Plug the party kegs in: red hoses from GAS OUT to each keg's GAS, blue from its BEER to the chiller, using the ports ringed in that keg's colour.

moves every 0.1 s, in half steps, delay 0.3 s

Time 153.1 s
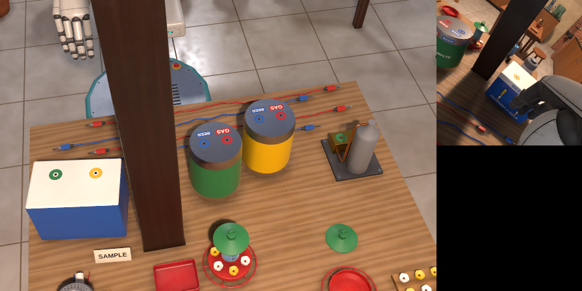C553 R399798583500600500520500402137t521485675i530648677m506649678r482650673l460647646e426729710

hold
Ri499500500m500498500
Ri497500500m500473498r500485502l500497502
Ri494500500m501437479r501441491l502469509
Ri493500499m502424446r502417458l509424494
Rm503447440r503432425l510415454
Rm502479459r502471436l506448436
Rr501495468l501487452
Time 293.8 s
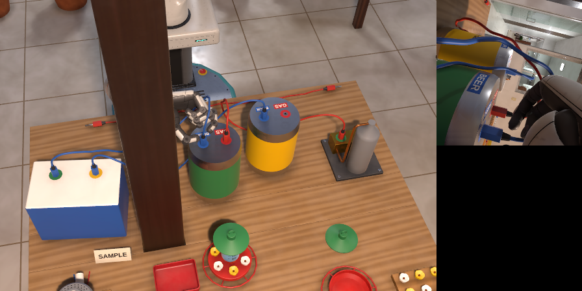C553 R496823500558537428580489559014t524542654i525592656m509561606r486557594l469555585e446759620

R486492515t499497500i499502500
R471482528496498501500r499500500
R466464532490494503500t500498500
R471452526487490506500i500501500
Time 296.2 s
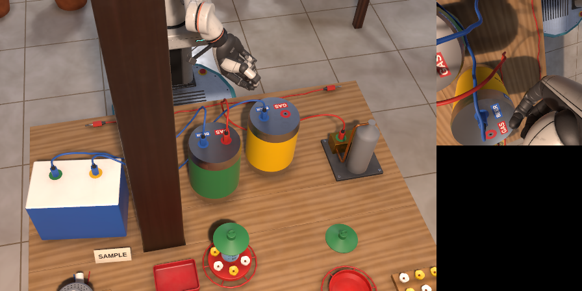C553 R537810540580542458483584552018t524539654i524594656m509561606r486557594l470555585e466735652

R555542560474464525500
R558544557474464523500
R560544556473464521500
R560544554475464521500
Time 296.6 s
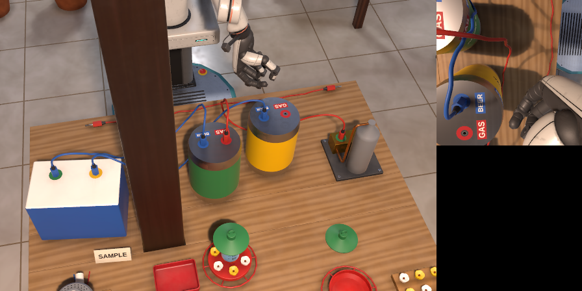C553 R550820555581551470455586525018t524539654i524594656m509561606r486557594l470555585e469733660

R559544552475464519500
R561546552475464519500
R561546552476464518500
R560546550476462516500
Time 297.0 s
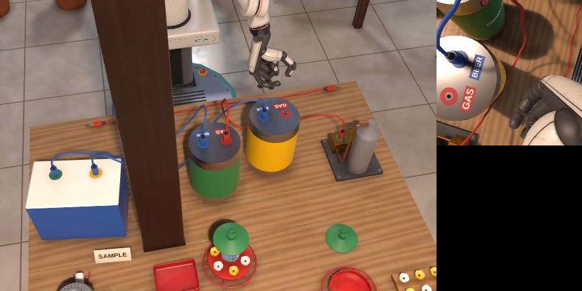C553 R563831568578560481438579493018t524539654i524594656m509561606r486557594l470555585e474733664

R558546550474460517500
R555544552476460516500
R552544550475460514500
R551544547475460514500
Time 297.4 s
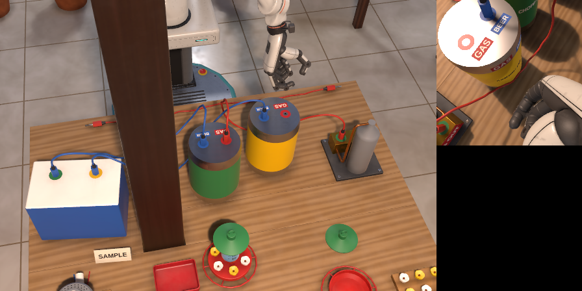C553 R579844581572569492436563455018t524539654i524594656m509561606r486557594l470555585e482734665

R546542546476460516500
R545542547476460516500
R542540545475460514500
R539540544475458514500
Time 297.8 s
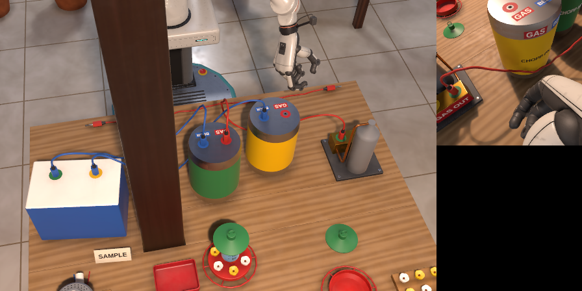C553 R589853591566575499446546430018t524539654i524594656m509561606r486557594l470555585e488736666

R539542542475460514500
R539546544477460514500
R539550542479462513500
R536550539480466511500
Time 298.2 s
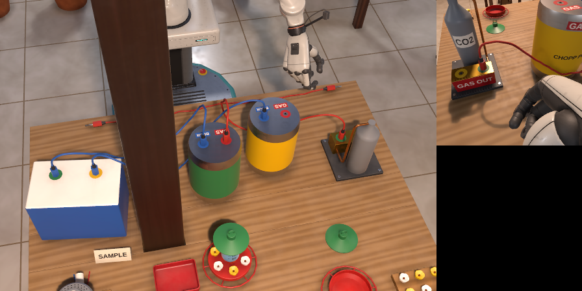C553 R598863601555584504468525408018t524539654i524594656m509561606r486557594l470555585e496740667

R529552533483472507500
R525554526489478506500
R518548515492486502500
R509540510496494499500
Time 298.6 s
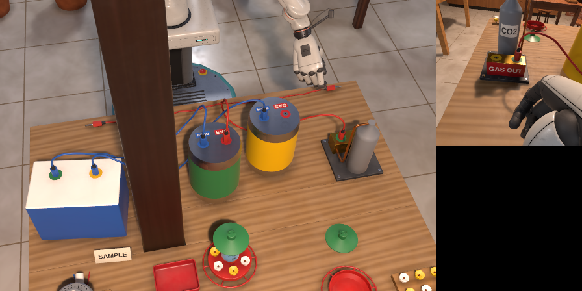C553 R607875610544590504495507400018t524539654i524594656m509561606r486557594l470555585e505745668

R502524506
hold
R497496497500500500500
hold
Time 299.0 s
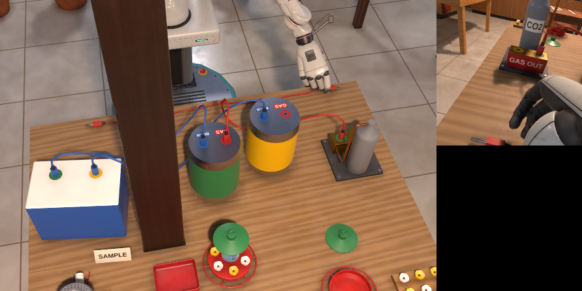C553 R611886615540591504508500400018t524539654i524594656m509561606r486557594l470555585e513751667

hold
R498498501
hold
hold
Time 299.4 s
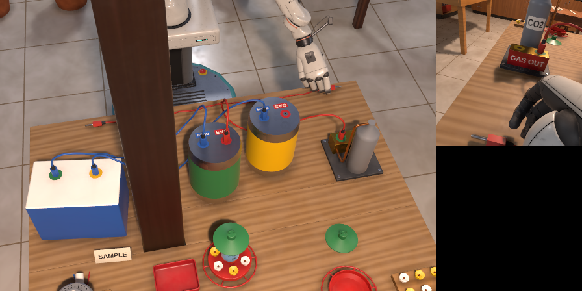C553 R611887615540591504508500400018t524539654i524594656m509561606r486557594l470555585e513752667

R497498499
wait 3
R509510503
R518524505500502500500
R516528505
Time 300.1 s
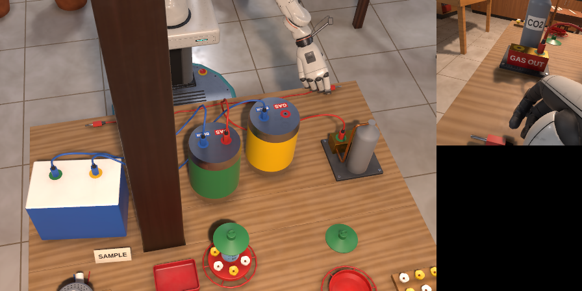C553 R611887615540591504508500400018t524539654i524594656m509561606r486557594l470555585e513752667

R509522503
R504514501
R498510501
R498502501
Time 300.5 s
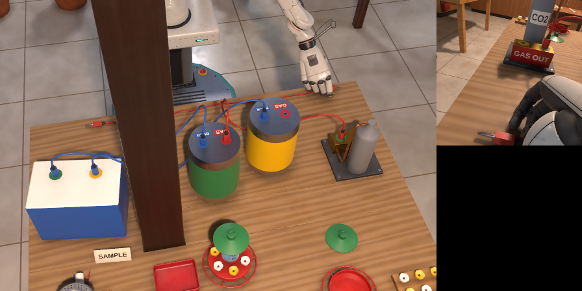C553 R614892615540592503507500400018t524539654i524594656m509561606r486557594l470555585e517755666

hold
Rt500503500i500498500
Rt500505500i500496500
hold
Ri500496500
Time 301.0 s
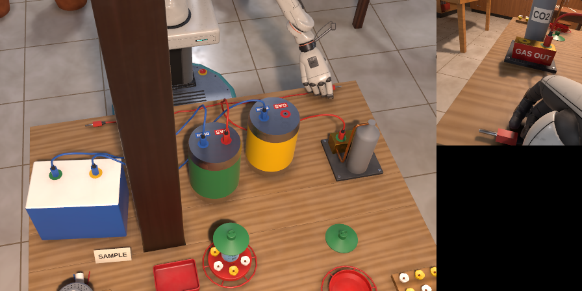C553 R615894615540591503507500400018t524539654i524594656m509561606r486557594l470555585e519757666

Ri500496501
Rt500501500i500496500
Rt500502500i501496500
Rt500503500i501495500
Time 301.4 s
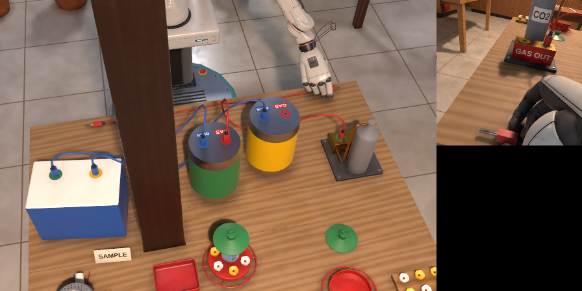C553 R615894615540591503507500400011t524544654i525590656m509561606r486557594l470555585e519757666

Rt500504500
Rt500503498i500497498m500500499r500500499l501500499
Rt501513494i502488493m500500496r500500496l501501497
Rt503522489i504480488m500499495l501501496
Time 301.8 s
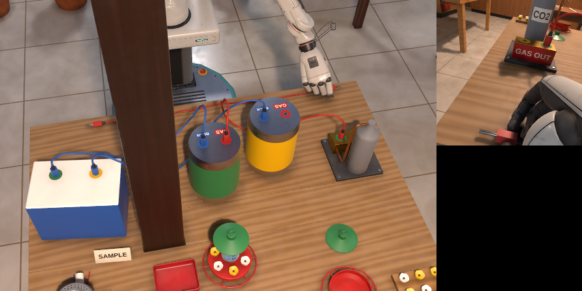C553 R615894615540591503507500400007t524545654i526586656m509561606r486557594l470555585e519757666

Rt502518492i503483491m500500495r500500496l501501496
R498498501t502515494i502486494m500500495r500500496l501501496
Rt501511496i501491497m500500495r500501496
Rm500500496r500501496l500501497
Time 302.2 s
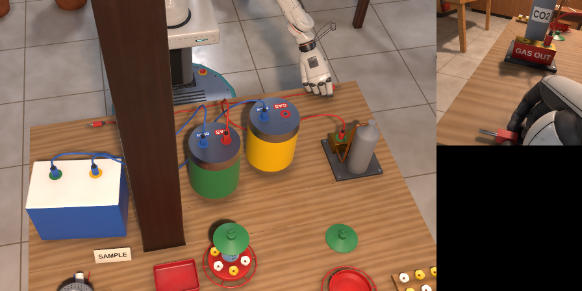C553 R615894615540591503507500400004t525547653i526584655m509561602r486557591l470556582e519757666

Rm500500496r500501496l500501497
R498496501t502515493i502486494m500500496r500501496l500501497
R495482497498500501500t502518491i502484492m500500496r500501496l500501497
R489464493496498501500t502517492m500501497r500501497l500501497
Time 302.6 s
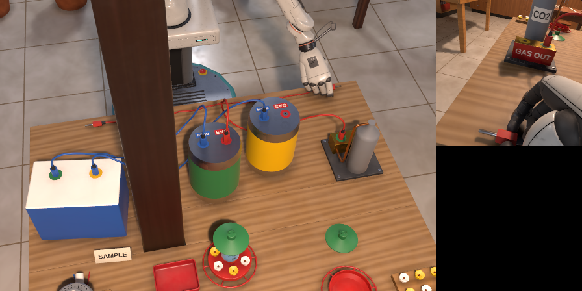C553 R615894615540591503507500400004t524547654i526584656m509561596r486558586l470557578e519757666

R484450488495496504500t502513494i502489495m500501497r500501497l500501497
R480444483492494507500t502511495i502491496m500502498r499502498
R477442476487490511500t502513494i502490495m500502498
R474442471483488514500t502512495i502491496r499502499
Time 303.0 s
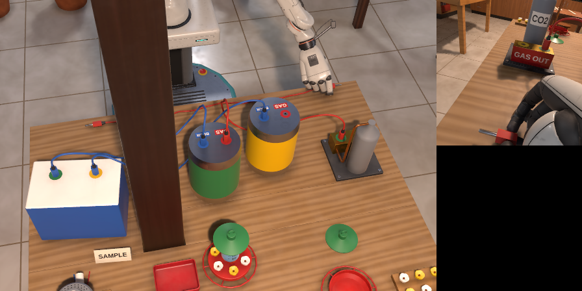C553 R614890615540592502508499400004t524547654i526583655m509562591r486559581l469559574e516755666

R474442464480486517500t502514493i502488494m500501500r500501500
R473444462479484519500t502517492i502486493
R472446461477484520500t502519490i503484491
R471446461475484521500t503522489i504481490
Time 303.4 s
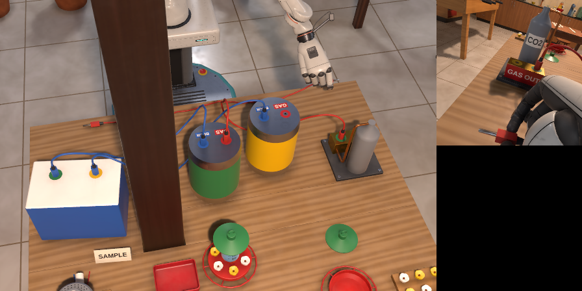C553 R609878609533594496515491402006t525547654i526583656m509564588r485561579l469560572e509748667

R473446462478484522500t503524488i504479489
R475446462478484522500t503525487i503478488
R474444460478484522500t504526486i502477487
R473442462477484520500
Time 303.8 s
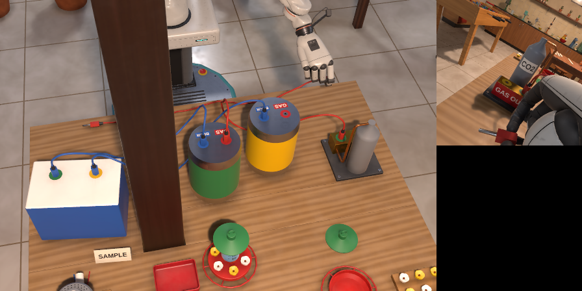C553 R601865599518597481532476408005t525548654i528583655m509564589r486561579l469560572e501742668

R476440466479486519500
R474438464480486521500
R476438464481486519500
R477440468481486519500
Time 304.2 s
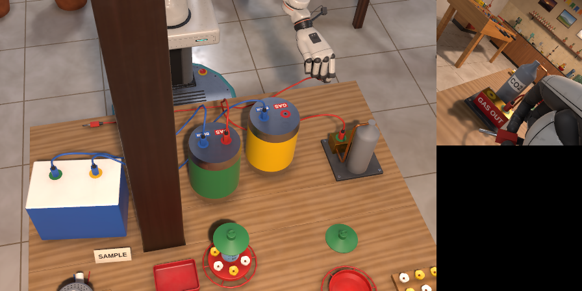C553 R596854590507595468545469416005t524548654i526583655m509564589r486561579l469560572e497740669

R475442468481486519500
R474442466483486518500
R474446466483488518500
R474450466482488516500
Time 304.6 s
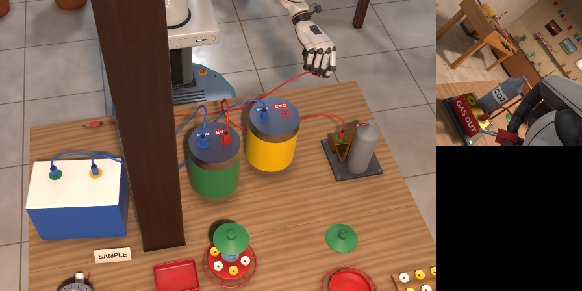C553 R591841581497589455559465427005t525548654i526583655m509564589r486561579l469560572e490737670

R474456466484488516500
R474460466486490515500
R474468464484490516500
R471472463484490516500
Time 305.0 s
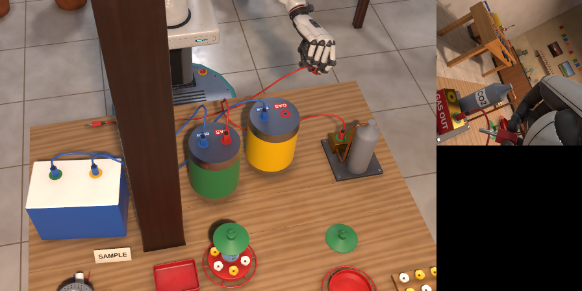C553 R585828573490581443571465439005t525548654i526583655m509564589r486561579l469560572e485734671

R470474459487490517500
R470476459487490517500
R469478457485490518500
R469480455485490518500
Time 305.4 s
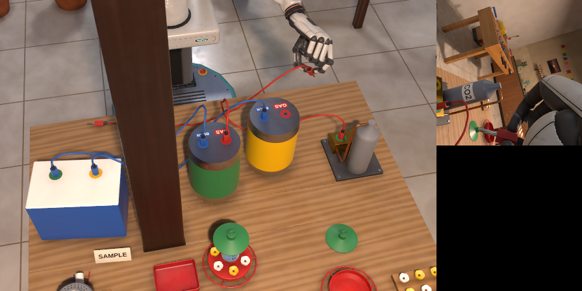C553 R579821564486573433580468449005t525548654i526583655m509564589r486561579l469560572e481733670

R470478453485490519500i505478488
R468476452485490519500
R467476450485490519500
R467478450486490521500
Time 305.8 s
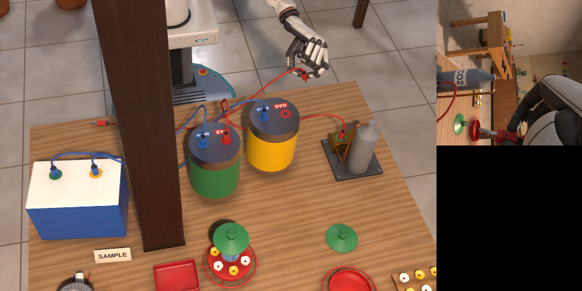C553 R573816554482563424587475458005t525548654i526583655m509564589r486561579l469560572e479733669

R468482452486490521500
R466486454488492521500
R469494462489494518500
R475502468490494514500
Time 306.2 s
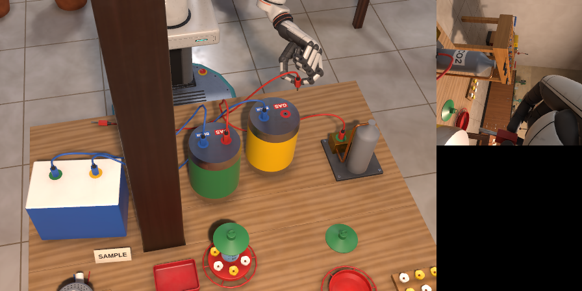C553 R566810542479551417594486468005t525548654i526583655m509564589r486561579l469560572e478733667

R480512477493496511500
R487516487496496508500t503523488i504481491r500501499
R492520494497498503500t503519491i503485494m500501498r499502498l500501499
R493518498498500501500t502515493i501489496m500501497
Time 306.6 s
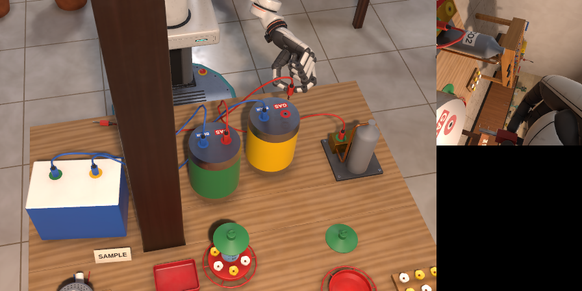C553 R560809532477541411596497474005t525548654i526583655m509564589r486561579l469560572e477734663

R496510501498500501500t502514494m500500499
Rt502517492i501485493m500499501r500499500l501499501
Rt502513494i502489495
Rr500500501
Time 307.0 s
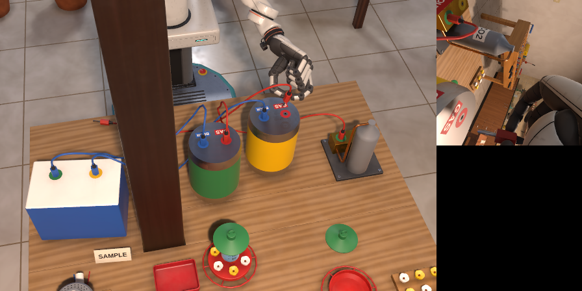C553 R558813530477538410597500475005t525548654i527584657m509565587r485562578l468561571e479735661

Rm500500501
Rt500513494
hold
R498504501501500497500
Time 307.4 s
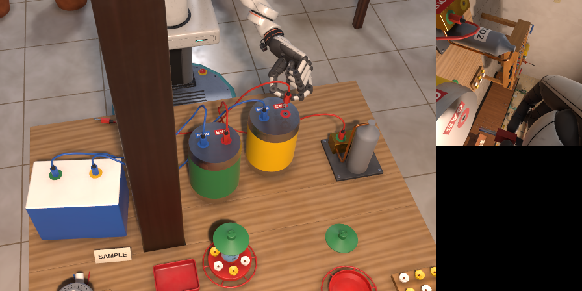C553 R558814530477537410597500476005t526548654i525584657m509564588r485561578l468560571e479735661

R499516503501500496500
R499524504500500494500
R501528504500500494500
R499526503t501515493i502486493
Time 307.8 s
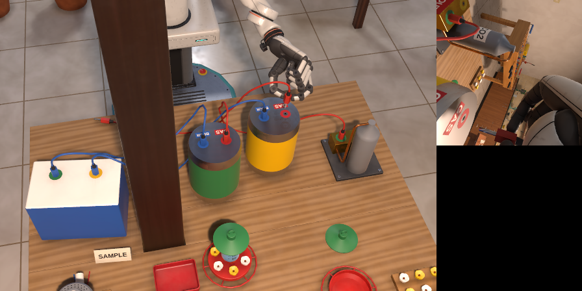C553 R559814530478538410597499476005t526548654i526584657m509564588r485562579l468560572e479735661

R496520501t501518491i503484491
R496516501t502520490i504481490
R498518501t501516492i503485492m500500499r500500499
R499516503t501513494i502487494
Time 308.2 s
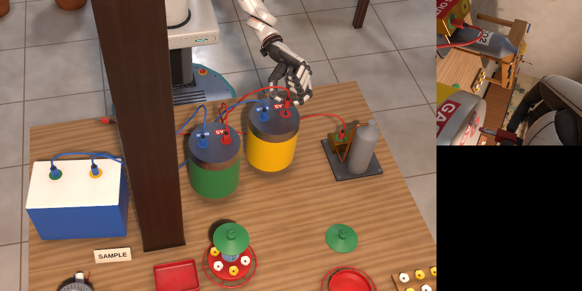C553 R559820530479539410597495475005t526548654i525584657m509564588r485562579l468560572e481736659

R497506503t501515493i502485492
Rt501518491i503482490m500500501
Rt502521490i504480489
Rt503524487i505477486r500500501
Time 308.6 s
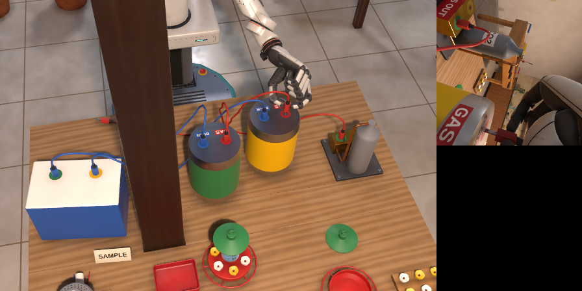C553 R559824530479539410597495475005t525549654i526584657m509564588r486562579l468560572e482737657

Rt503525486i505476485
R496510501
R496518501t502520490i504480489
R497514503t501508497i502492497
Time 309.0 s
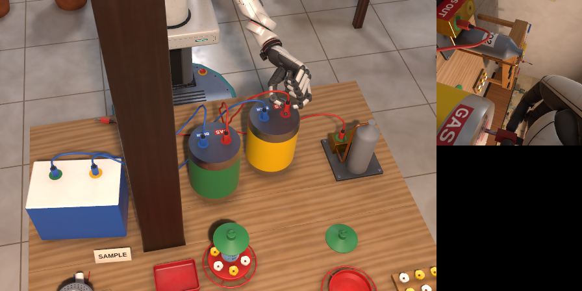C553 R559824530479539410597495476004t525549654i526584657m509564589r486561579l468560572e482737657

R495508504t501499500i500500501
R496496501t500499500i500501500
Rt500498500i500501499
Rt500498500i500502499
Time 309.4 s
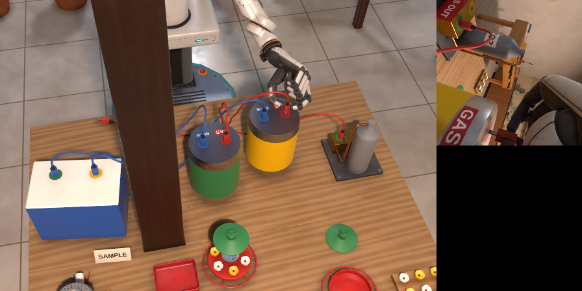C553 R559826530479539410597495476004t525549654i526584657m509564589r486561579l468560572e483737657

R496492501t500495500i499505499m500499502r500499501l500499501
R495484497t499494500i499506499m500499507r500497504l501498505
R496476495t499503500i500497500m500498516r500496514l502496513
R497472497t499507500i500495500
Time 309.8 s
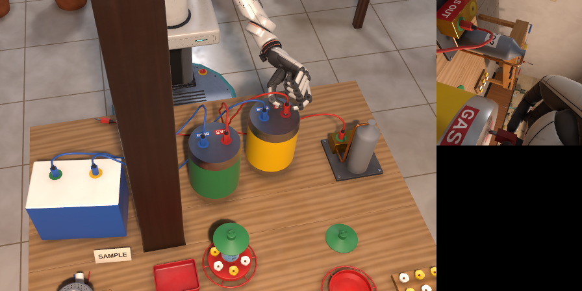C553 R559826530479539410597496476009t525546654i525587657m509564589r486561580l468560572e483737657

R498474501
R498482501499500498500t500504500i501495500l500500501
hold
Ri500495500
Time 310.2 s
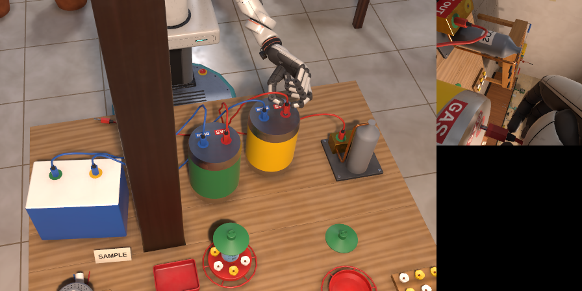C553 R559821529479539410597496476004t524549654i525586657m509562605r486557593l470555585e481736658

Rt500502500i500496500
R497500503t500503500
R497504503t500499500i500499500
R498508501t501505497i501494496m500500499r500500498l500500499
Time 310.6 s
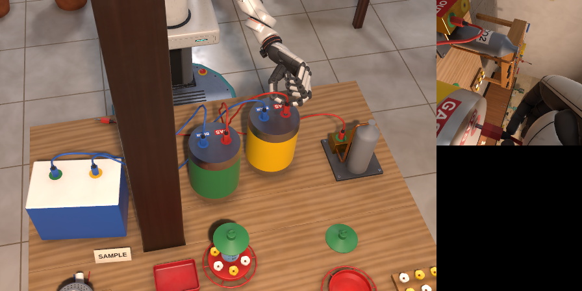C553 R559820529479539410597495476000t524550654i526581657m509562605r486557594l470555585e481736658

R496512501t502511494i503488493m500499495r500500496l501500496
R494514502t502512494r500500496l501501496
R495524504t502513494i502488494m500500495r500500496l501501496
R493538504t503514493i502486492m500500495r500500496l501501496
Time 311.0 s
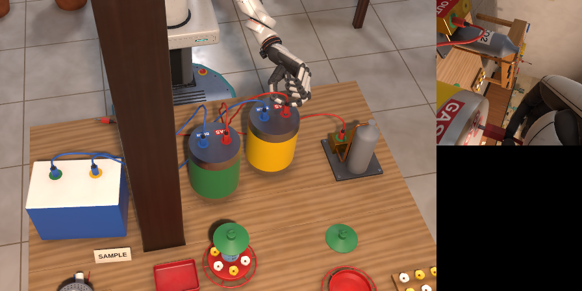C553 R559821529479539410597495476000t524552654i526579656m509562604r486557592l469555584e481736658

R492548507t504514493i503485492r500501496
R489550506t505515493i503484492m500500496r500501496l500501497
R491540505m500500496r500501496l500501497
R492536507t504513494i501484492m500500496r500501496l500501497
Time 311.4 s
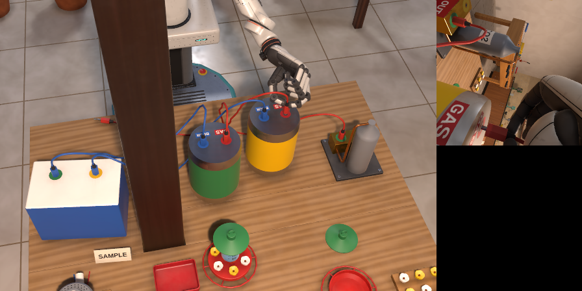C553 R559823530480538410597493475000t522553653i526579656m509562597r486557587l470557578e482737657

R493530504t504510495i502487494
R495516504t502504498i501495498m500500501r500500501l500500501
R499498503t500499500i499500500m500500503r500499502
R498490501i500501500
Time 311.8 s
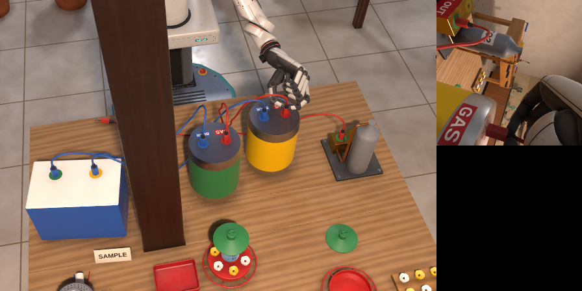C553 R559825529480538410597492475000t521554653i526580656m509561592r486558582l470558574e483737656

R498486501t500498500i500502500m500500501r500500501
R498486501t500498500i500502500
Rt500495500i499505500m500500501r500500501l501499501
Rt501491501i498509500m500500503r499500504l501498504
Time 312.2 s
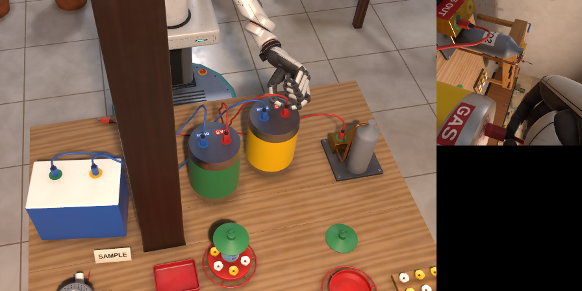C553 R559824529479539410597495475000t522552653i526581657m509561594r486557584l469558576e482737657

Rt502492501i499507500m500500508r500500506l500498506
Rt502495501m499500508r500500506l500499505
Ri500501500m499501506r500501504
Rr499500503l501500503
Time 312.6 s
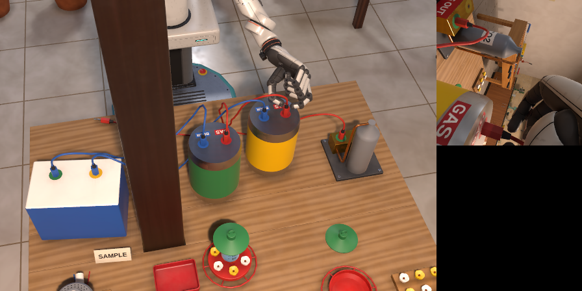C553 R559823529479539410597495476009t522545654i525589657m509561597r486557587l470556579e482737657

R499496509t501498500i500502500m500501502
R502494527499502498500t500497500i499503500r500500502
R505492542498504494500r500500501
R496492546494510489500m500500501
